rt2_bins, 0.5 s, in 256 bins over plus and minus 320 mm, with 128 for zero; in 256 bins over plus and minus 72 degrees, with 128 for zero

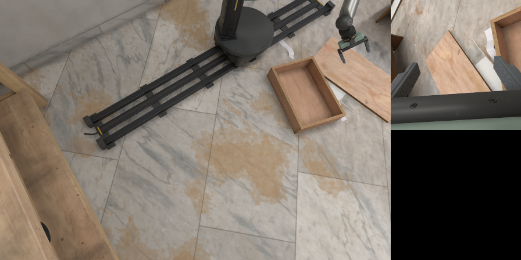R 494 -453 480, 57 -49 -66, -79 -9 -61, 110. Base. Camera -533 -1158 1586, 6 32 -95, 99 -13 3

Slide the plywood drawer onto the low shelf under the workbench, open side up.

0 139 141 126 125 134 151 0 128 128 128
